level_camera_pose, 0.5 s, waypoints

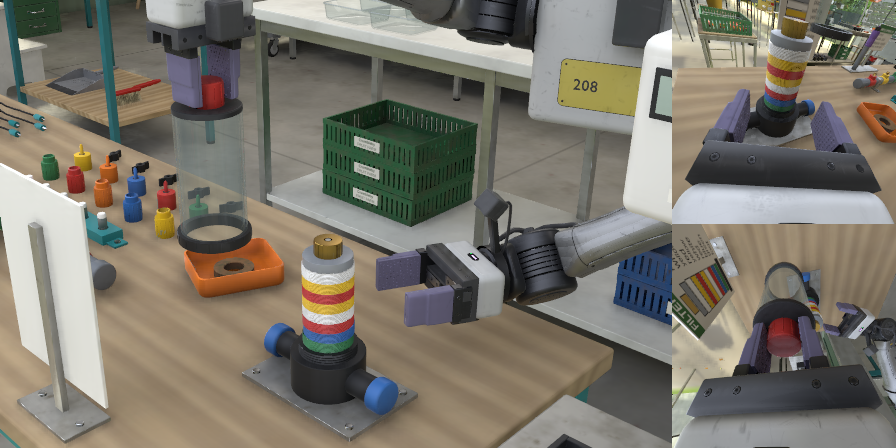R -132 250 884, 0 100 0, 71 0 70, 35. L 72 474 868, -95 0 -33, -33 0 95, 74. Base. Camera 582, 0 41 91, 100 0 0
R467562471500600500571500570035 L518618467405500467467500595074 B500500500

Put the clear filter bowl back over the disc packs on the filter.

R487552463500600500504500600000
